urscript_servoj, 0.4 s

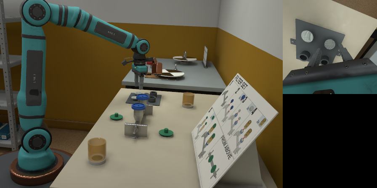R joints -4 -1 113 0 68 4, 626 42 843, 0 0 -100, 0 100 0, 56. Camera 24 -1354 1273, 39 87 -30, 92 -39 4
servoj([-0.0748, -0.0105, 1.9698, -0.0002, 1.1782, 0.0772])
rq_move(125)

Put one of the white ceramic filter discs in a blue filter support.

servoj([-0.0745, 0.0001, 1.9964, -0.0003, 1.1410, 0.0769])
